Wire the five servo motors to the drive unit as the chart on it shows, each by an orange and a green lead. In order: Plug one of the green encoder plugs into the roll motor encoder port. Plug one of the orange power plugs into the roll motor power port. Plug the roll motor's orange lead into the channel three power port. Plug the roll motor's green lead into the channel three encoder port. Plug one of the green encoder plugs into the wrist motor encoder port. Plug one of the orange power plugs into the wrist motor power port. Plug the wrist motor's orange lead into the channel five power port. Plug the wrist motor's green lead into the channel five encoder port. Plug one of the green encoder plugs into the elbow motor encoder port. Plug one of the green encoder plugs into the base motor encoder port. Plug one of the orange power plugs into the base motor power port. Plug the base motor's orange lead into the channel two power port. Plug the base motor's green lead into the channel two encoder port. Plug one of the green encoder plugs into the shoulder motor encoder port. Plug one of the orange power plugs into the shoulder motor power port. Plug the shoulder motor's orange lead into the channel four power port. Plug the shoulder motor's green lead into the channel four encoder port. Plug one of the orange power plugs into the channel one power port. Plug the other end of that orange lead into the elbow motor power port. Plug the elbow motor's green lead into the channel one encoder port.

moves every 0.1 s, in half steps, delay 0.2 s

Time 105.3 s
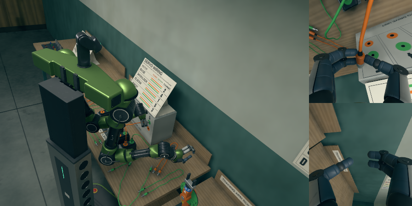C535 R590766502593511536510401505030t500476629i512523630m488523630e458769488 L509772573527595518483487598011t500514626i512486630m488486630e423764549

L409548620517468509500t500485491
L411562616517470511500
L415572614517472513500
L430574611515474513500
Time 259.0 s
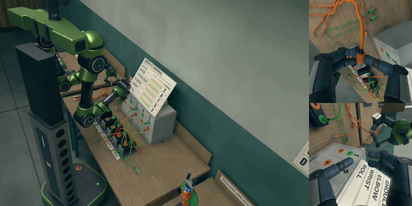C535 R459750632474545585474412539030t500476629i512523630m488523631e414736530 L436755670502599512600498502011t500514627i512486630m488485630e352736619

L515350457543520491500
L515350457545520491500
L517348463545520491500t500484491i500517489m500517490
L514348469543522491500
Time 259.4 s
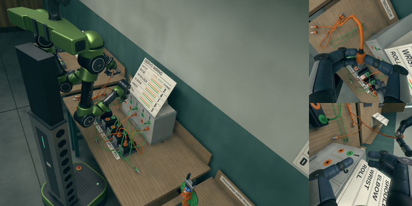C535 R459750632474546585474412539030t500476629i512523630m488523631e414736530 L439729663510593536599494489011t500514627i512486630m488485630e356736618

L513348487541520489500
L512352507539520489500
L509358535537518489500
L506366561535518489500
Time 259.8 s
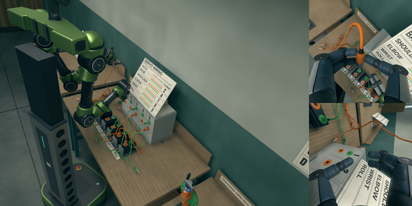C535 R459750631474545585474412539030t500476629i512523630m488523631e414736530 L442703659521580557596493475011t500514627i512486630m488486630e367733618

L500380588531516486500
L494396608527516486500
L487414623523516484500
L482430633521516484500
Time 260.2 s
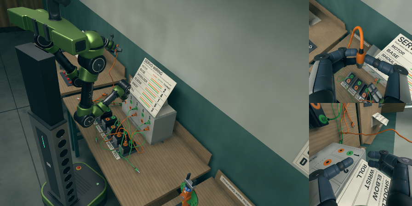C535 R459750631474545585474412539030t500476629i512523630m488523631e414736530 L444680671533565568593492463011t500514627i512486630m488486630e380726625

L478452643515516485500
L477474647509518487500
L479502649503518488500
L483526647497518490500
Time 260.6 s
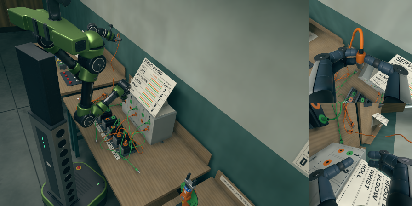C535 R459750632474545585474412539030t500476629i512523630m488523631e414736530 L442669694545554571588489453011t500514627i512486630m488486630e380722641

L486550643493518491500
L486570633489516491500
L483590619487518491500
L481608601487518491500
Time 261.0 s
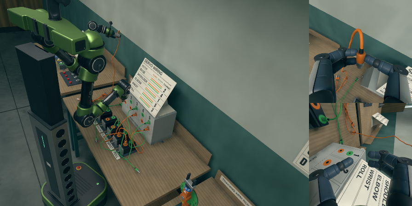C535 R459750632474546585474412539030t500476629i512523630m488523631e414736530 L440674720555554564581483444012t500515627i512486630m488486630e370720654

L475624572489522491500
L471636540491524491500
L470642498497528490500
L471640462501530488500t500484491i500517488m500516490
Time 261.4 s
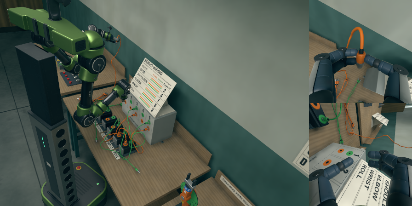C535 R459750632474546585474412539030t500476629i512523630m488523631e414736530 L437694737565555552573475437012t500515627i512486630m488486630e361721658

L471632428507530488500
L471620408509528489500
L470610394511526491500
L470602386511524491500
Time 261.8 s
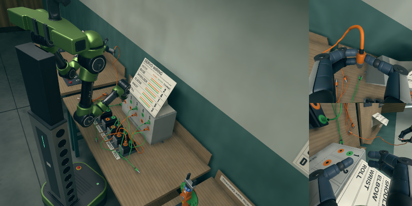C535 R459750632474546585474412539030t500476629i512523630m488523631e414736530 L432718730576550541559471425012t500515628i512487629m488486630e352728648

L471594378511524491500
L471588372513524489500
L472580368513524489500
L474574364515524489500
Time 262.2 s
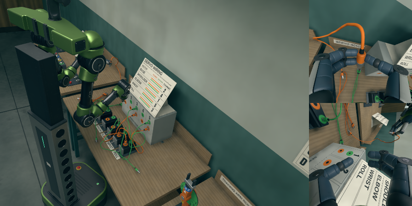C535 R459750632474546585474412539030t500476629i512523630m488523631e414736530 L427735710584543532546473415012t500515628i512487629m488486629e345735630

L474570362515524489500
L474566360517524489500
L472562360517524487500
L470560357517524487500
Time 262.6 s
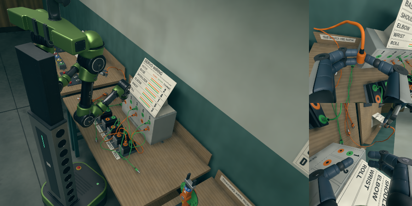C535 R459750632474546585474412539030t500476629i512523630m488523631e414736530 L423748687591535523532479408012t500515628i512487629m488486629e338738611

L468556357519522487500
L466554355521522487500
L466554357521520487500t500482489i500516490m500515491
L466556365519518487500
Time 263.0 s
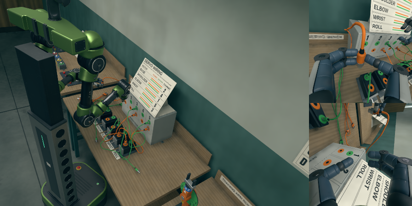C535 R459750632474546585474412539030t500476629i512523630m488523631e414736530 L419759662596526515518488402012t500515628i512487629m488486629e332736593

L473566398515514489500
L483576433511510493500
L494586468
L501590488
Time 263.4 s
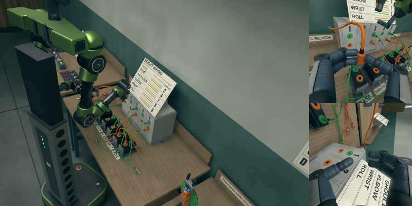C535 R459750631474545585474412539030t500476629i512523630m488523631e414736530 L414769641598517508508497400012t500515628i512487629m488486629e325732580

L504594496
L506594498
L516590499
L528580500t500481486i500515492m500515492
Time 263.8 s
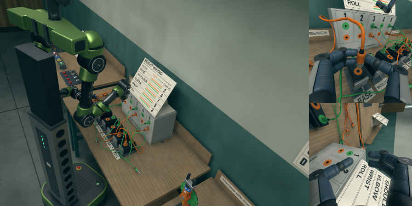C535 R459750632474546585474412539030t500476629i512523630m488523631e414736530 L414785638599516506507499400012t500515628i512487629m488486629e326733583

L542562501
L552542502
L540522501
hold
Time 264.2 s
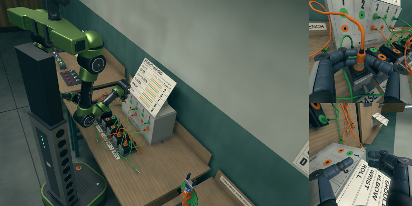C535 R459750632474546585474412539030t500476629i512523630m488523631e414736530 L419798638599516506507499400011t500515627i512487629m488486629e328736593

hold
hold
hold
hold
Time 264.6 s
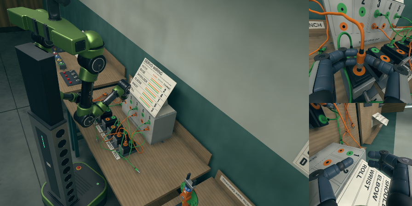C535 R459750632474546585474412539030t500476629i512523630m488523631e414736530 L423800639598516506507499400011t500515627i512487629m488486629e329737597

L500500500
hold
hold
L498502498500500498500
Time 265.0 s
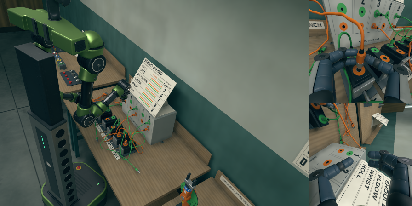C535 R459750632474546585474412539030t500476629i512523630m488523631e414736530 L423800639598517506507499400011t500515627i512487629m488486629e329737597

L496508498498500494500
L496512498
L498514498498500496500
L500512498
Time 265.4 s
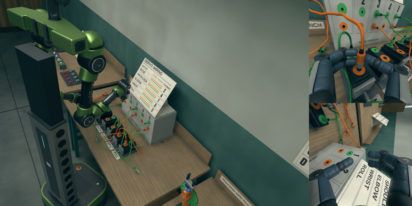C535 R459750632474546585474412539030t500476629i512523630m488523631e414736530 L423801638599515506507498400011t500515627i512487629m488486629e330737598

L502510498
L502506498
L502506498
L500506498
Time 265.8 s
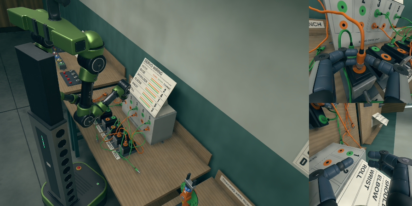C535 R459750632474546585474412539030t500476629i512523630m488523631e414736530 L423803638599514506507498400011t500515627i512487629m488486629e331737600

L498506500
hold
hold
hold
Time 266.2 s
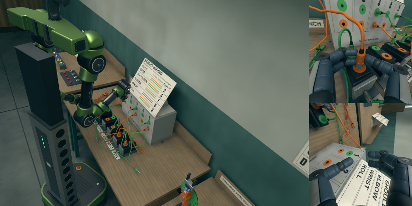C535 R459750632474546585474412539030t500476629i512523630m488523631e414736530 L423804639599514506507498400011t500515627i512487629m488486630e332737601

hold
hold
L500508498
L500514498
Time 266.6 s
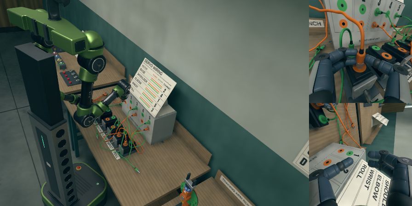C535 R459750632474546585474412539030t500476629i512523630m488523631e414736530 L423804639599514506507498400011t500515627i512487629m488486630e332737601

L500520498
L498522498
L498520498
hold
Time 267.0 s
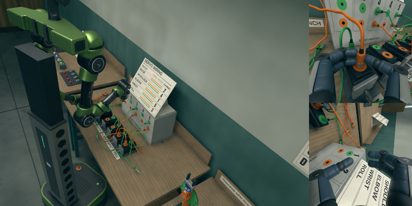C535 R459750631474545585474412539030t500476629i512523630m488523631e414736530 L423805639599513506506498400011t500515627i512486629m488486630e333737602

L498506498
L498500498
L498496498
L498492498
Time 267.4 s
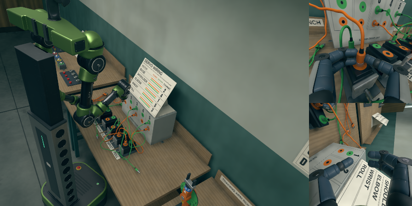C535 R459750631474545585474412539030t500476629i512523630m488523631e414736530 L423806638599514506507498400011t500515627i512487630m488486630e333737603

L498492498
hold
hold
hold
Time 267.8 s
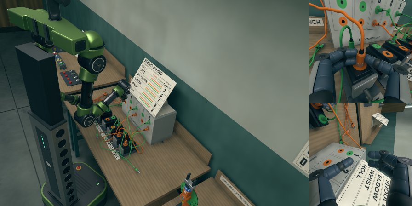C535 R459750632474546585474412539030t500476629i512523630m488523631e414736530 L423806638599514506507498400011t500514627i512486630m488486630e333738602

hold
hold
L498498500t500486491i500511494m500512494
Lt500497498i500501498m500502498
L494498498t500507502i500492501m500493501
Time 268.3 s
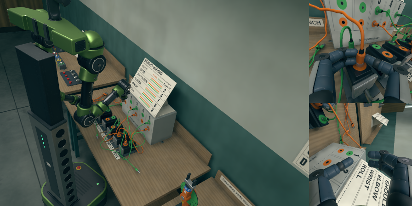C535 R459750632474546585474412539030t500476629i512523630m488523631e414736530 L423805638599513506507498400011t500514627i512486630m488486630e333737602

L474492496t500510503i500491501m500491501
L450480496t500510503i500491501m500491501
L444458496t500506501i500495500m500493500
L454434495t500501500i500498500m500495500
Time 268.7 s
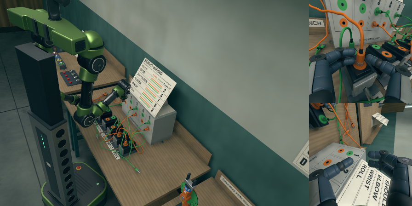C535 R459750632474546585474412539030t500476629i512523630m488523631e414736530 L421805638599513506506498400025t500521629i512480630m488480631e332737601

L470414496m500499500
L480402497i500501500m500502500
L486396497
L492396499
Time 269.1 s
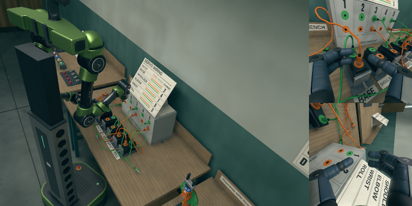C535 R459750632474545585474412539030t500476629i512523630m488523631e414736530 L414793638599514506506498400032t500524630i512476631m488475631e329735590

L509400509504506500500
L529408520512514505500
L555420540529522510500
L568434555545526515500
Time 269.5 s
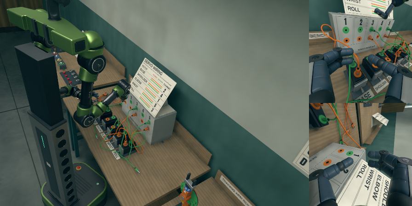C535 R459750631474545585474412539030t500476629i512523630m488523631e414736530 L414776638599515504505499400030t500524630i512477630m488477631e325733581

L542450561559520518500
L503460562569512519500
L479464563573508519500
L473462562573506521500
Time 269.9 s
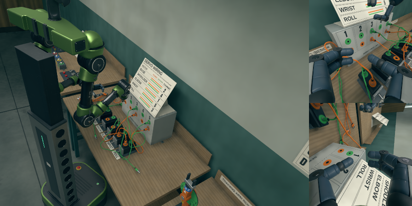C535 R459750632474546585474412539030t500476629i512523630m488523631e414736530 L422765648597525497490526404030t500524630i512477630m488477631e327736591

L474462560573506521500
L471464562572504523500
L471464564572504523500
L469462564572504523500
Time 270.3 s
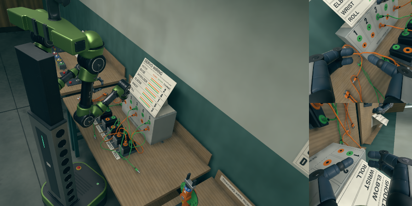C535 R459750631474545585474412539030t500476629i512523630m488523631e414736530 L418759659593536506481562424030t500524630i512477630m488477631e329736593

L470462560570504523500
L472464554565504523500
L477470544555504520500
L481476535541502515500
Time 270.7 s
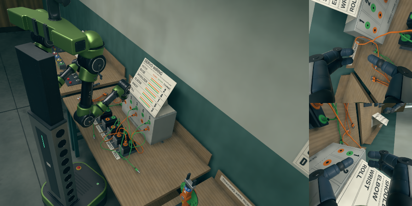C535 R459750632474546585474412539030t500476629i512523630m488523631e414736530 L412753670588543521469585457030t500524630i512477630m488477631e329736593

L486484521525500508500
L493492510
hold
hold
